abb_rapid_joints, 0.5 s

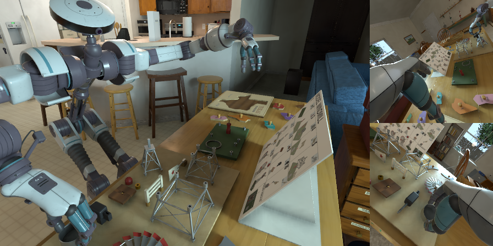R joints 106 83 -68 114 80 -56 14, 693 -435 60, 0 0 -100, 95 32 0, 48, tips 22 22 153, 34 91 155, 9 91 154. L joints 119 87 -63 95 123 -65 -38, 685 528 256, 20 -21 -96, -68 67 -29, 119, tips 21 14 152, 30 -130 154, 6 -130 154. Torso joints 275. Camera 1108 -537 491, -56 71 -44, 79 61 -2
T_ROB_R: MoveAbsJ [105.9,83.0,-67.8,113.6,80.4,-56.4,13.6], vmax, fine, tool0;
T_ROB_R: g_MoveTo 48.5;
T_ROB_R: Set_thumb [21.6,22.3,153.0];
T_ROB_R: Set_index [33.6,91.3,154.6];
T_ROB_R: Set_middle [9.0,91.0,154.0];
T_ROB_L: MoveAbsJ [119.0,87.0,-63.4,94.8,123.5,-65.4,-38.3], vmax, fine, tool0;
T_ROB_L: g_MoveTo 119.0;
T_ROB_L: Set_thumb [21.5,13.6,151.9];
T_ROB_L: Set_index [29.9,-129.6,153.6];
T_ROB_L: Set_middle [5.8,-130.1,154.5];
Set_torso [274.6];

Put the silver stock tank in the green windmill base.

T_ROB_R: MoveAbsJ [112.7,83.3,-73.2,113.5,81.7,-57.2,13.5], vmax, fine, tool0;
T_ROB_R: g_MoveTo 33.6;
T_ROB_R: Set_thumb [22.1,33.3,151.4];
T_ROB_R: Set_index [32.7,83.6,153.7];
T_ROB_R: Set_middle [9.0,85.1,153.0];
T_ROB_L: MoveAbsJ [119.2,87.0,-63.3,94.8,123.4,-65.6,-38.1], vmax, fine, tool0;
Set_torso [272.3];
